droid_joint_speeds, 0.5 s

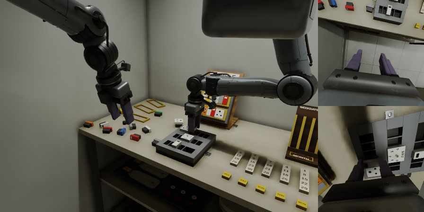R joints -27 -3 7 115 -11 -88 4, 273 -266 66, 0 0 -100, 0 100 0, 44. L joints 89 41 -116 124 -51 -12 -104, 346 104 234, 0 -28 -96, -100 0 0, 52. Torso joints 594. Base. Camera -105 532 500, 55 -76 -35, -81 -58 -1

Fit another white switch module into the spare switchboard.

[0.02, 0.04, -0.03, -0.12, 0.02, 0.10, 0.03, 0.64, 0.01, 0.00, 0.00, 0.00, 0.00, 0.00, 0.00, 0.45, -0.002, 0.000, 0.000, 0.000]
